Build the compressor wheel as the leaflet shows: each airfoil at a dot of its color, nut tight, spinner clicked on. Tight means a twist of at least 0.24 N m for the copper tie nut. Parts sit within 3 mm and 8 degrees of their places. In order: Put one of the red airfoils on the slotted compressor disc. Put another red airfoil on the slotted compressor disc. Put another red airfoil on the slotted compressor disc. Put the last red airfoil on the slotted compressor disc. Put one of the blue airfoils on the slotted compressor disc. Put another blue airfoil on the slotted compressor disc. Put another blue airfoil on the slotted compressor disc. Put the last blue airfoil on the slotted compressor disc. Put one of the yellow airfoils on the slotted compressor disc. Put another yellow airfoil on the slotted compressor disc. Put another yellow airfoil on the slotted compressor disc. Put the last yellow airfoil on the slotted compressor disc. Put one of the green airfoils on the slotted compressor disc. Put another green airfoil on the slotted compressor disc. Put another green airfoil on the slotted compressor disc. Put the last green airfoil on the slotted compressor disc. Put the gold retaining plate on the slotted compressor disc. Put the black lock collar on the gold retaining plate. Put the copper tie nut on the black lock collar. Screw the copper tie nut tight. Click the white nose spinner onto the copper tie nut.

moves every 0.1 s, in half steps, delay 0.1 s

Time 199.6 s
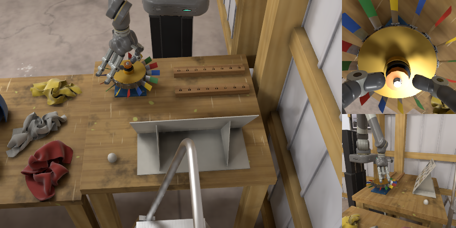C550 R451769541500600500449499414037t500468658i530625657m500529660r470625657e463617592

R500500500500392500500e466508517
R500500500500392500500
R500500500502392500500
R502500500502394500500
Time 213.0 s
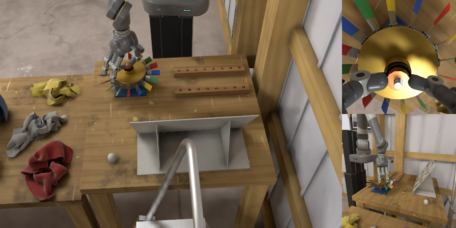C550 R451770541500600500410500456027t500472658i530594676m500523660r470598675e466616590

R498502502500608500500
R500500502500608500500
R500500502500610500500
R500502502500608500500
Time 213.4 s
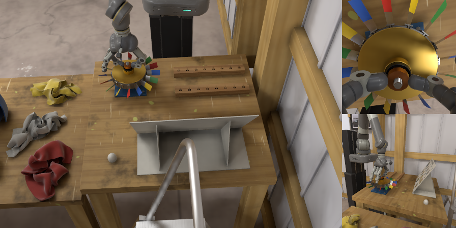C550 R451770541500600500407500538027t500472658i530594676m500523660r470598675e471616587

R500500502500608500500e519500492
R500500502500608500500
R500500500500608500500
R502500500500608500500
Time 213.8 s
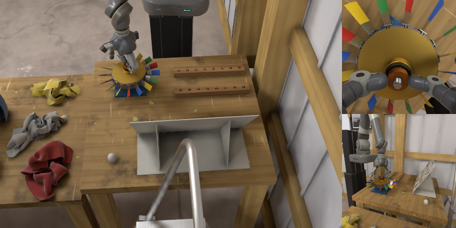C550 R451770541500600500467500594027t500472658i530594676m500523660r470598675e476616585

R502500500500608500500
R502500500502608500500e521502488
R502500500502578500500
R500500500500534500500
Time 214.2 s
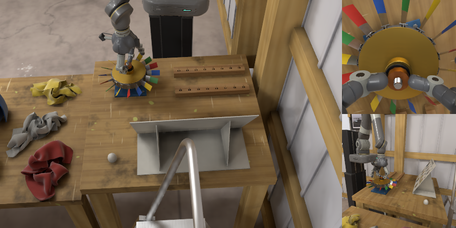C550 R451770541501600500545500589027t500472658i530594676m500523660r470598675e481616582

hold
hold
Rt500504498m500493497
Rt500501499m500498499
Rt500499500m500501500
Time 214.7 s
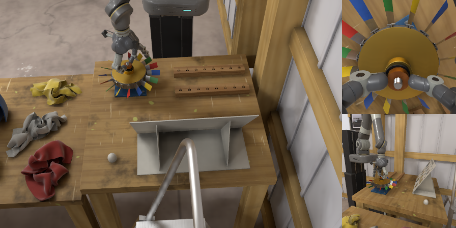C550 R451770541501600500552500585030t500471658i530594676m500525660r470598675e481616582

Rt500498500m500502500
Rt500496500m500503500
Rt500496500m500504500
Ri500502499m500504500r500502499
Rt500499500i500514493r500513492
Ri500517491r500519488
